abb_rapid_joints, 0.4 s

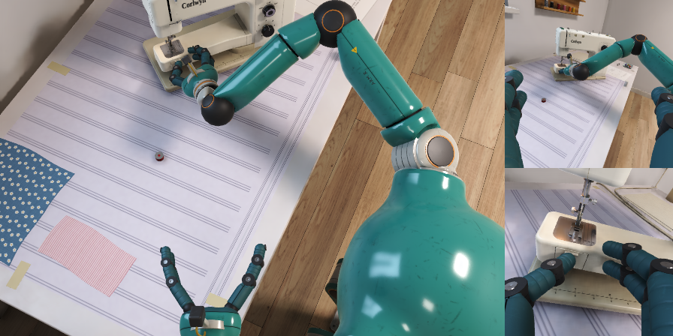R joints 148 62 -122 101 -136 87 12, 712 -313 84, 69 -62 -36, -54 -78 31, 27, tips 0 -22 145, 12 22 146, -12 22 147. L joints 70 60 42 138 -71 76 -66, 381 170 317, 42 -90 -7, -89 -43 15, 126, tips 0 75 145, 12 -74 147, -12 -74 147. Torso joints 230. Camera 225 391 1128, 18 -43 -89, -91 -42 2
T_ROB_R: MoveAbsJ [148.0,61.8,-122.3,101.2,-136.4,86.7,11.8], vmax, fine, tool0;
T_ROB_R: g_MoveTo 27.2;
T_ROB_R: Set_thumb [0.0,-22.5,144.9];
T_ROB_R: Set_index [11.5,21.8,146.4];
T_ROB_R: Set_middle [-11.5,21.9,147.1];
T_ROB_L: MoveAbsJ [70.3,59.8,41.9,137.8,-70.8,76.0,-66.1], vmax, fine, tool0;
T_ROB_L: g_MoveTo 126.1;
T_ROB_L: Set_thumb [0.0,75.2,145.4];
T_ROB_L: Set_index [11.5,-74.1,146.5];
T_ROB_L: Set_middle [-11.5,-74.1,146.5];
Set_torso [229.6];

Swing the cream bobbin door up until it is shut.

T_ROB_R: MoveAbsJ [150.3,61.5,-120.7,107.4,-134.0,92.8,14.0], vmax, fine, tool0;
T_ROB_R: g_MoveTo 62.8;
T_ROB_R: Set_thumb [0.0,-44.1,145.6];
T_ROB_R: Set_index [11.5,43.4,146.4];
T_ROB_R: Set_middle [-11.5,43.3,146.9];
